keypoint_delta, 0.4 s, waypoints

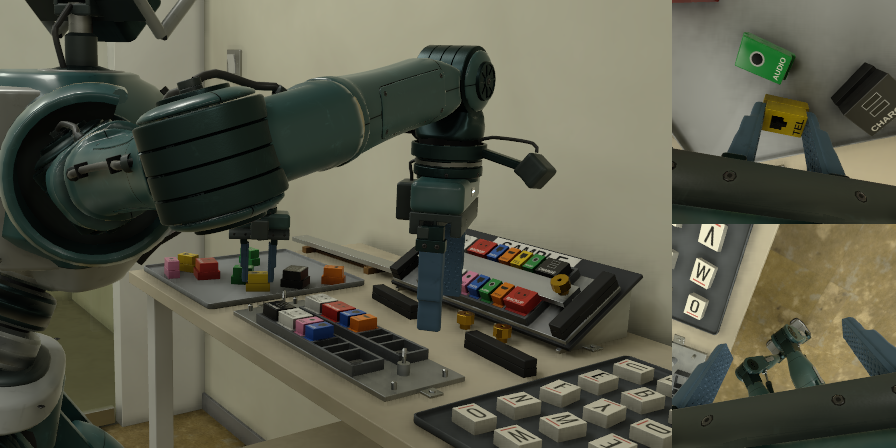R 108 223 767, 0 100 0, -29 0 -96, 110. L -135 401 1507, -2 100 0, 99 2 11, 37. Base. Camera 435, 1 19 98, 100 -3 0

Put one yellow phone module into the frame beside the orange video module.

L500486500489500499511500501 B500500500
